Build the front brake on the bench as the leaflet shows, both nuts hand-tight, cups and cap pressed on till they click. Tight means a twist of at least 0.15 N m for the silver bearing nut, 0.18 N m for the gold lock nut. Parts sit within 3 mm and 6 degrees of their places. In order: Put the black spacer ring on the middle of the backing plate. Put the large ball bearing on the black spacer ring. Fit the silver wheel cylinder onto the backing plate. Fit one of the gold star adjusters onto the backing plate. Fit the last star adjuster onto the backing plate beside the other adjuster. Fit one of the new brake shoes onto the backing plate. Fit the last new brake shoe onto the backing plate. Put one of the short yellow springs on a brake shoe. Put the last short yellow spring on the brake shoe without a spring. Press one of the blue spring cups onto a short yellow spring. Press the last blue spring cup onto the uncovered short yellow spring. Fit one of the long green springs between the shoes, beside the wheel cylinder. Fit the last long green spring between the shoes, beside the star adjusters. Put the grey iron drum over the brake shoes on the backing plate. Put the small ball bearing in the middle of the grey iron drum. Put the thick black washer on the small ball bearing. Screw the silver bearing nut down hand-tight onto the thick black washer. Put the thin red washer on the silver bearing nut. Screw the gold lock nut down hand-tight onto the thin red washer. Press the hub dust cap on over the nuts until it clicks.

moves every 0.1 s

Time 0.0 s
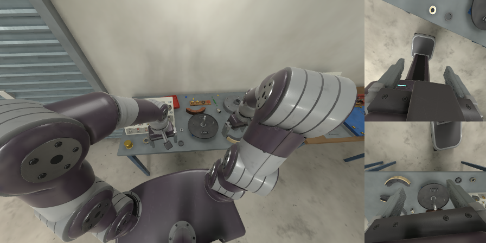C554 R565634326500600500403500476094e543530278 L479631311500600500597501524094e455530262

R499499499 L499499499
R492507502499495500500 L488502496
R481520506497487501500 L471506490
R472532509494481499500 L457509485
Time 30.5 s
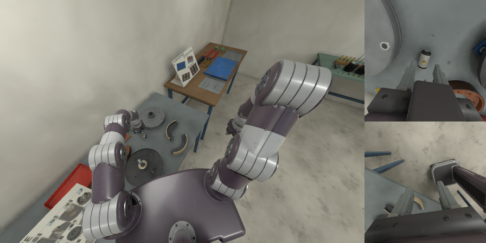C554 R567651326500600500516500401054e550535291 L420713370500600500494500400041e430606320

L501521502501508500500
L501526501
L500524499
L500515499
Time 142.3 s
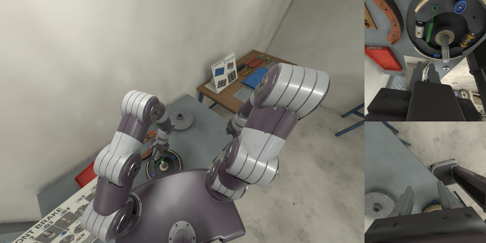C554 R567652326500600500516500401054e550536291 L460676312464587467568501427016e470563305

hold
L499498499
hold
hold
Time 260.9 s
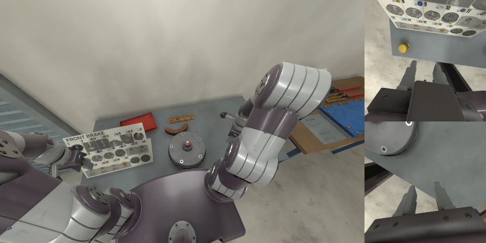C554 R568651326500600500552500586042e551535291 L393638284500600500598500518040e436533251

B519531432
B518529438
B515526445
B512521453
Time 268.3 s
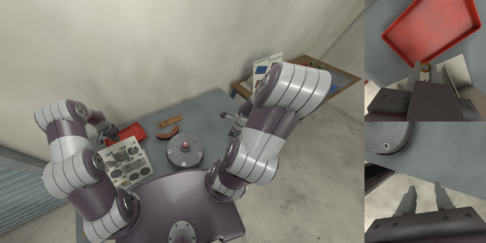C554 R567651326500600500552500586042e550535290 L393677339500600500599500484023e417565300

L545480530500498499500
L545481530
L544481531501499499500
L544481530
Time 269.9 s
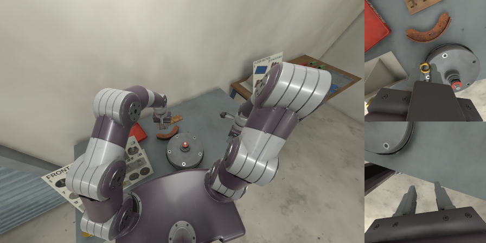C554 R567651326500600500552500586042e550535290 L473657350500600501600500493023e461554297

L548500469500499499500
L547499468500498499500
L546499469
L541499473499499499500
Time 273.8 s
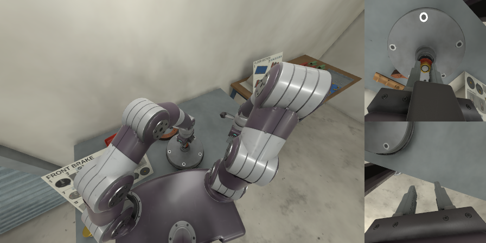C554 R567651326500600500552500586042e550535290 L505667326499600502432501427023e478556289

L500499498500559501500
L500499498500560501500
L500499498500559502500
L500499498500556502500
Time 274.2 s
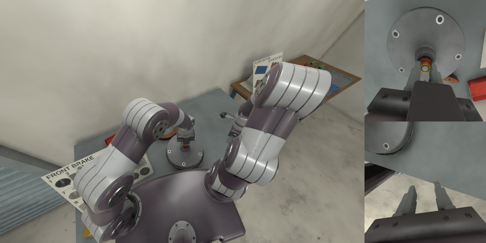C554 R567651326500600500552500586042e550535290 L505667326500600502400500504023e478556289

L499499498500536501500
L499499498500513500500
hold
hold
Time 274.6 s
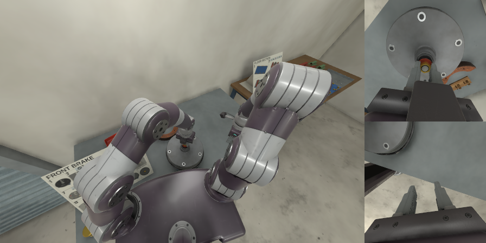C554 R567651326500600500552500586042e549535290 L505667326500600502407499536023e478556289

L499499498500500500514
L499499498500500500509
hold
hold
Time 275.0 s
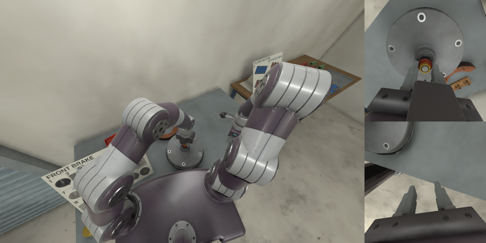C554 R567651326500600500552500586042e549535290 L504667326500600502407499536032e478556289

L500499499500496500500
L500499499500476499500
L499499499500454499500
L499499499500443499500
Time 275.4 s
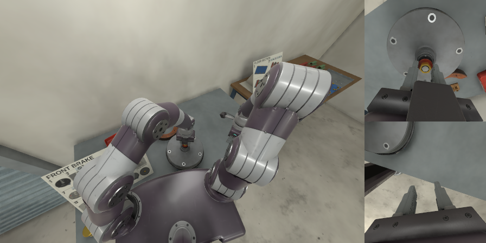C554 R567651326500600500552500586042e549535290 L505667326500600502400500503032e478556289

L499500499500440499500
L499500499500440499500
L499499499500440499500
L499499499500441499500
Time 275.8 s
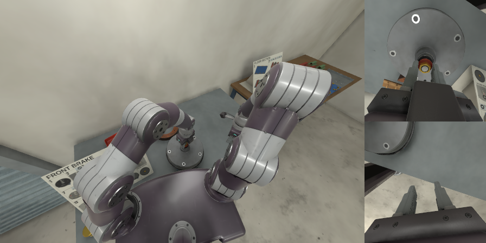C554 R567651326500600500552500586042e549535290 L504667326499600502433501425032e478556289

L499499499500440499500
L499499499500440499500
L500499499501440498500
L500500499501439498500
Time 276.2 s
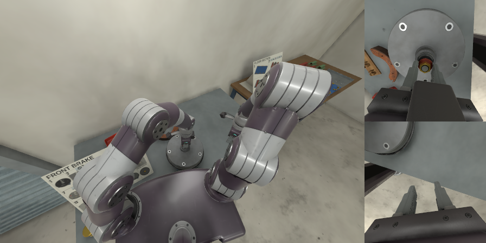C554 R567651326500600500552500586042e549535290 L505667326500600502514502401032e478556289

L499500498500440499500
L499499498499441499500
L499499499500440498500
L499499500500440498500
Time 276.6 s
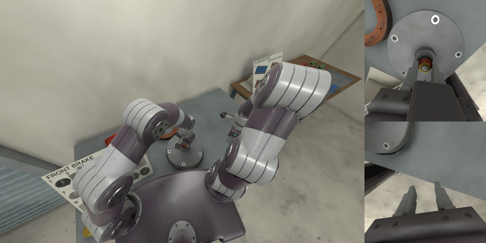C554 R567651326500600500552500586042e549535290 L505667326500600502585501447032e478556289

L499499499500440498500
L499499499500440499500
L499500499500441499500
L500499499500441498500
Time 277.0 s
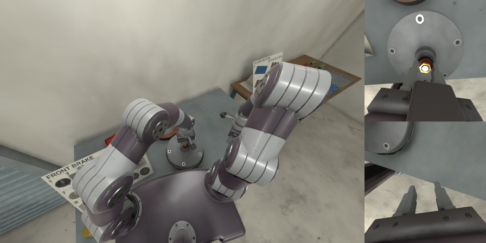C554 R567651326500600500552500586042e549535290 L504667326499600502595500531032e478556289

L500499499500440498500
L499499499500440499500
L499499499500440499500
L499499499501440499500
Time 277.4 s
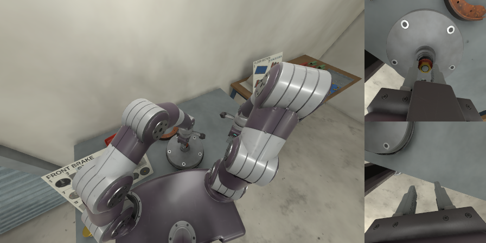C554 R567651326500600500552500586042e549535290 L505667326500600501537499593032e478556289

L499499499501444499477
L500500499500464499500
L500499499
hold
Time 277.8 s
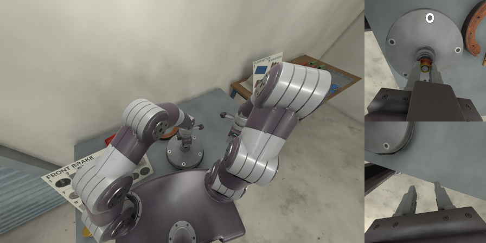C554 R567651326500600500552500586042e549535290 L505667326499600502484498599023e478556289

L499499498500504500500
L499499498500524500500
L499499499500547501500
L499499499500558501500
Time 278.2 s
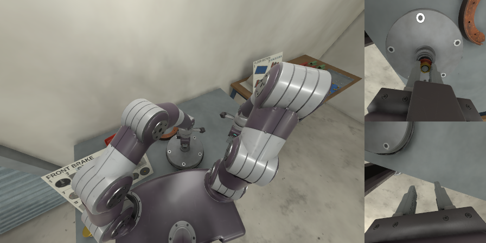C554 R567651326500600500552500586042e549535290 L504667326500600502517498598023e478556288

L499499499500560501500
L499499499500560501500
L499499499501561502500
L499499499501561502500
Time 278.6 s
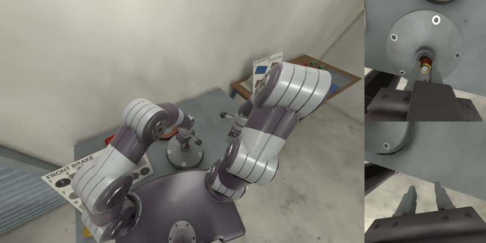C554 R567651326500600500552500586042e549535290 L505667326500600501581499559023e478556289

L499499499500560502500
L499499498500560502500
L499499498500560502500
L499499499500560502500
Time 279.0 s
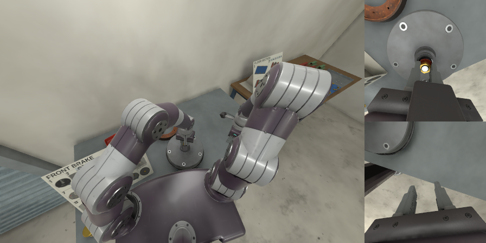C554 R567651326500600500552500586042e549535290 L505667326500600502594500466023e478556289

L499499499500560502500
L499499499501560502500
L499500499501560502500
L499500499501561502500
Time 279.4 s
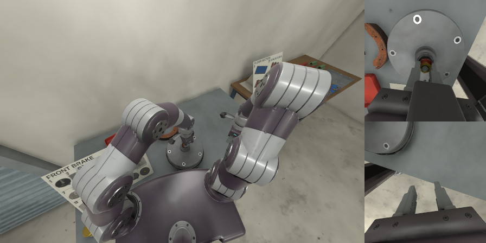C554 R567651326500600500552500586042e549535290 L504667326500600501534501406023e478556289

L499500499501561502500
L499500499501560501500
L499500499501560501500
L499500498501559502500
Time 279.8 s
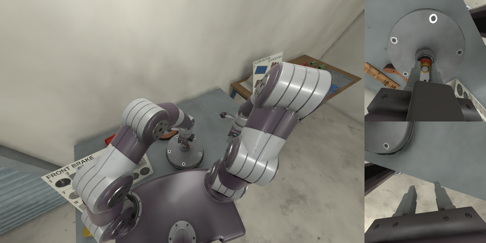C554 R567651326500600500552500586042e549535290 L505668326500600502450501414023e478556289

L499500498501560502500
L499499498500560502500
L499499498500560501500
L499500498500560502500
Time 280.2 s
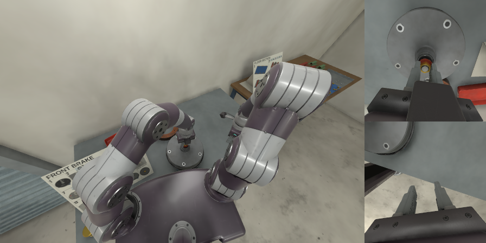C554 R567651326500600500552500586042e549535290 L504668326500600502401500484023e478556289

L499500498500556502500
L499500498500536501500
L499499499500514500500
hold
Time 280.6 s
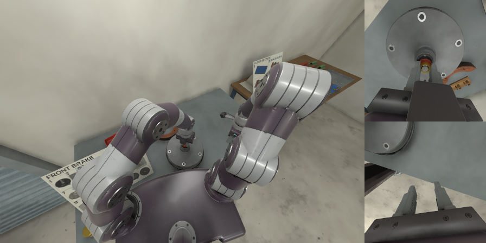C554 R567651326500600500552500586042e549535290 L504668326500600502407499536023e478556289

hold
L499499498500500500514
L499499498500500500509
L500499499
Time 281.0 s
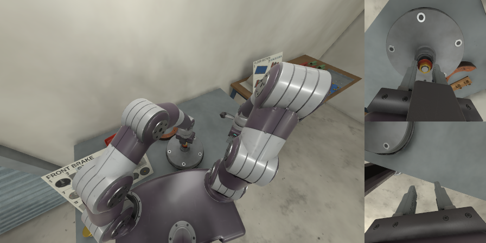C554 R567651326500600500552500586042e549535290 L504668326500600502407499537032e478556289

hold
L499500499500495500500
L499500499500475500500
L499499499500454499500
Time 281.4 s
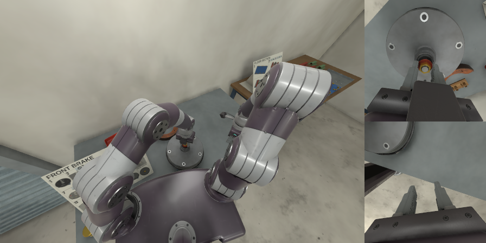C554 R567651326500600500552500586042e549535290 L504668326499600502403499522032e478557289

L499499499500443499500
L499499499500440499500
L500499499500441499500
L500499499501440498500
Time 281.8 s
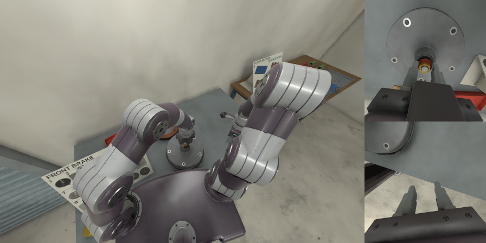C554 R567651326500600500552500586042e549535290 L504668326499600502413500451032e478557289

L499499499501440498500
Re500500499 L499499499500440499500e502498503
L499499499499441499500
L499500498500440499500
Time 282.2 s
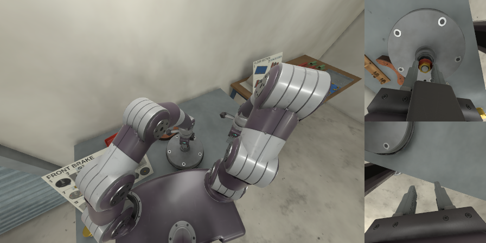C554 R567651326500600500552500586042e549536290 L505668326499600502492502400032e479556290

L499500499500440498500
L499499499500441498500
L499499499500440499500
L500499499500440499500
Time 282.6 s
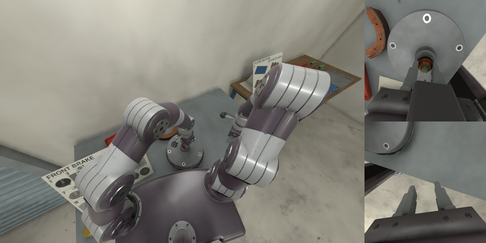C554 R567651326500600500552500586042e549536290 L504668326499600502572502430032e478556289

L500499499500441498500
L499499499500440498500
L499500499500440499500
L499499499500440499500
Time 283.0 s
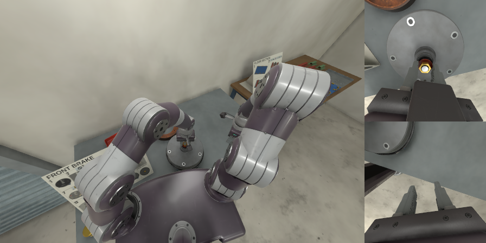C554 R567651326500600500552500586042e549536290 L505668326500600502600500509032e478556289

L499499498500440498500
L499499498500440498500
L499499499500440499500
L499499500501440499500
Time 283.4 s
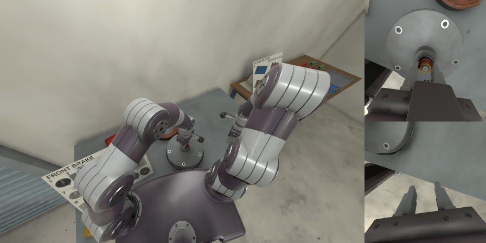C554 R567651326500600500552500586042e549536290 L504668326500600501556499583032e478556289

L500499499501440499500
L500499499500444498477
L499499499500464499500
hold
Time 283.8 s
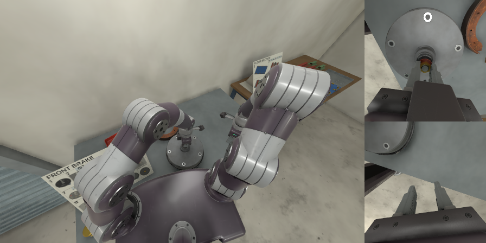C554 R567651326500600500552500586042e549536290 L505668327500600502486498599023e478556289

L499499498500498500500
L499499498500504500500
L499500498500524501500
L499500498500546501500
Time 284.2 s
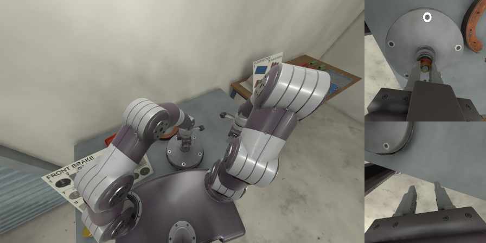C554 R567651326500600500552500586042e549536290 L505668326500600502498498600023e478556289

L499500499500557501500
L499500499500560501500
L499500499500560502500
L499500499501560502500
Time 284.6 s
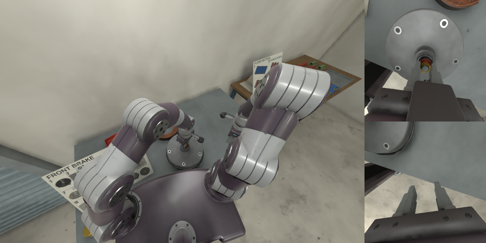C554 R567651326500600500552500586042e549536290 L505668326500600502574499567023e478556289

L499500499500560501500
L499500499500560501500
L499500499500560502500
L499500499500559502500
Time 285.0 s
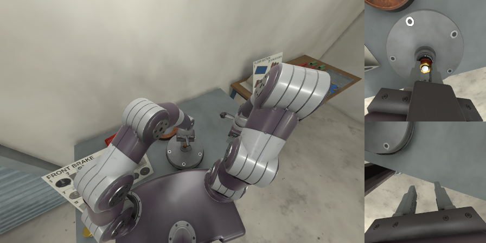C554 R567651326500600500552500586042e549536290 L505668326501600502600499497023e478556289

L499499499501559502500
L500499499501560502500
L500499499501560502500
L500499499500560502500
